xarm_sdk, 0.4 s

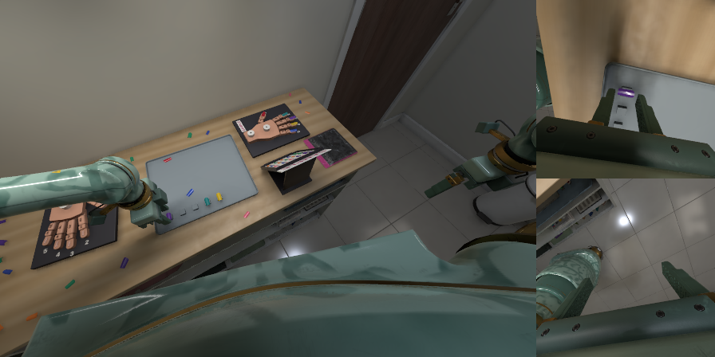R 236 -523 132, 0 0 -100, 0 -100 0, 110. L 360 249 39, 0 0 -100, 98 21 0, 34. Base. Camera 134 -14 549, 48 -10 -87, -21 -98 0
right.set_servo_cartesian([236.5, -522.6, 132.2, -180.0, 0.1, 0.0])
right.set_gripper_position(850)
left.set_servo_cartesian([359.7, 249.2, 38.8, -179.8, -0.1, 102.3])
left.set_gripper_position(261)
base.move(0.0, 0.0, 0.0)

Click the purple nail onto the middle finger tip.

right.set_servo_cartesian([236.2, -522.8, 132.1, -179.9, 0.0, 0.0])
left.set_servo_cartesian([360.0, 249.5, 25.9, -179.8, -0.1, 102.3])
base.move(-0.1, 0.1, 0.0)
